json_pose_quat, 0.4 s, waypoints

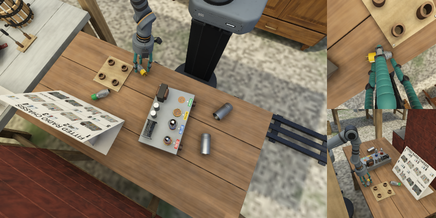R 375 -244 25, 23 -11 -97, 13 -98 14, 62. Base. Camera 743 122 820, -24 -17 -95, -46 89 -4
{"arm": {"position": [0.375, -0.244, 0.025], "rotation": [0.062, 0.989, 0.071, 0.114], "gripper": 0.062}, "base": [0.000, 0.000, 0.000]}

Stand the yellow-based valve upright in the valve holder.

{"arm": {"position": [0.376, -0.245, 0.022], "rotation": [0.062, 0.989, 0.071, 0.115], "gripper": 0.032}}
